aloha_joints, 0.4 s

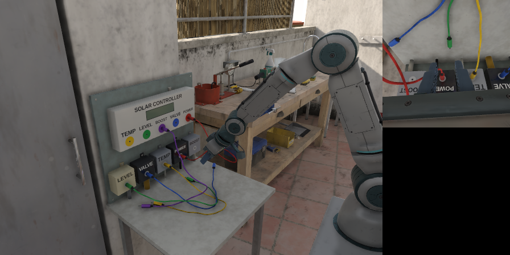R joints -13 19 -10 121 -12 6 18, 601 30 128, 58 -2 -82, 3 100 -1, 28. Torso joints 473. Base. Camera 97 787 637, 56 -74 -38, -80 -59 -3
[-0.232, 0.330, -0.170, 2.107, -0.208, 0.100, 0.315, 0.26, 0.473, 0.000, 0.000, 0.000]

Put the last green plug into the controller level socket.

[-0.239, 0.465, -0.174, 2.053, -0.203, 0.027, 0.324, 0.26, 0.473, 0.000, 0.000, 0.000]
